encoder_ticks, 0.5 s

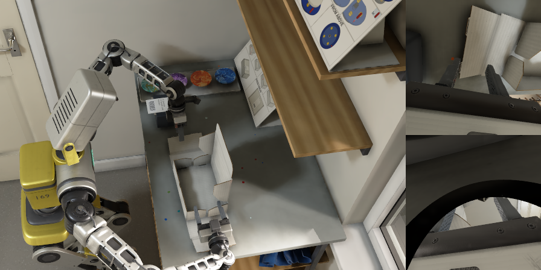R joints 78 57 -101 75 5 74 -113, 478 -187 874, -2 100 -3, -100 -2 -2, 75. L joints 110 49 -110 102 -69 70 -131, 451 170 861, 3 -27 -96, 0 -96 27, 50. Torso joints 273. Base. Camera 197 -1030 2433, 17 59 -79, 97 -23 4
2941,2696,894,2896,2101,2885,758,75,3300,2603,798,3214,1259,2844,560,50,273,0,0,2048

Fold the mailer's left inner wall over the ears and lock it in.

2934,2688,882,2883,2083,2877,756,76,3272,2606,795,3195,1248,2823,531,50,272,0,0,2048
